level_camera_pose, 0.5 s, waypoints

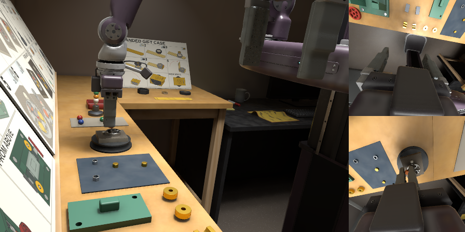R -146 229 683, 1 100 -1, -29 1 96, 11. L 126 17 337, 0 100 0, -37 0 93, 94. Base. Camera 304, 3 28 96, 99 -10 0
R464557421501600499471501596011 L531504334500600500463500593094 B500500500

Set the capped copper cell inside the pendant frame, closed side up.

R462561423500600500462500592007 L532504334
